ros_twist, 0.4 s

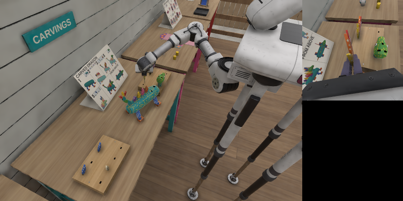R 755 -39 187, 35 -56 -75, -85 -53 0, 7. Base. Camera 217 802 933, 34 -60 -72, -86 -51 2

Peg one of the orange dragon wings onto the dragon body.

twist: {linear: {x: -0.051, y: 0.064, z: 0.056}, angular: {x: 0.00, y: -0.01, z: 0.68}}
gripper: {position: 0.000}
cmd_vel: {linear: {x: 0.000, y: 0.000}, angular: {z: 0.000}}
